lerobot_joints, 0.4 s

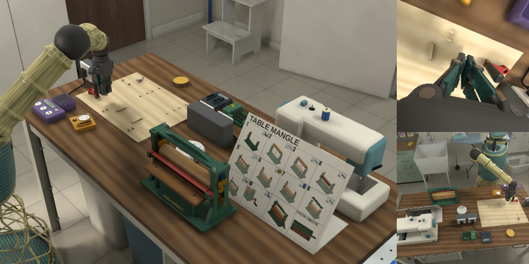R joints 130 -5 60 93 -46 -63 50, 613 274 83, 0 0 -100, -43 90 0, 4. Torso joints 447. Base. Camera 371 -1718 1204, 26 78 -57, 94 -33 -1
{"j1.pos": 129.9, "j2.pos": -5.2, "j3.pos": 60.2, "j4.pos": 92.6, "j5.pos": -45.7, "j6.pos": -62.8, "j7.pos": 50.1, "grip.pos": 4, "t1.pos": 447.3, "forward.pos": 0.0, "left.pos": 0.0, "turn_left.pos": 0.0}

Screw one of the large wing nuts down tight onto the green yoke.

{"j1.pos": 134.0, "j2.pos": 2.0, "j3.pos": 59.3, "j4.pos": 94.0, "j5.pos": -43.5, "j6.pos": -66.7, "j7.pos": 51.3, "grip.pos": 0, "t1.pos": 446.7, "forward.pos": 0.0, "left.pos": 0.0, "turn_left.pos": 0.0}
